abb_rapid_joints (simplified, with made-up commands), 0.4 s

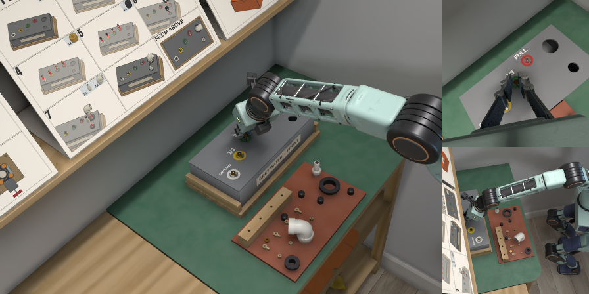R joints -42 41 -26 74 2 40 29, 707 243 920, 53 -5 -85, -8 -100 1, 17. Torso joints 229. Base. Camera -160 704 1871, 64 -28 -71, -49 -87 -10
MoveAbsJ [-41.6,41.3,-26.3,74.0,1.9,39.6,29.0], v10, fine, tool0;
g_MoveTo 17.1;
Set_torso [228.9];
Set_base [0.0,0.0,0.0];

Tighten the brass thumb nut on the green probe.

MoveAbsJ [-11.2,37.5,6.8,76.9,11.8,36.3,-28.7], v400, fine, tool0;
Set_base [-0.1,0.0,0.0];
